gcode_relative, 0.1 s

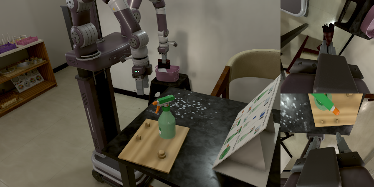R 402 -216 1002, -1 0 -100, 25 -97 0, 56. L 113 488 819, 0 1 -100, -19 98 1, 8. Base. Camera 934 -937 1488, -53 69 -49, 82 56 -10

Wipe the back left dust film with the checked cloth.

T1 G91 G1 X-0.3 Y0.1 Z0.2
T2 G91 G1 X0.0 Y0.0 Z0.0 A0.0 B0.0 C0.0 S5.8
M100 (base) 2.5 -7.6 0.0
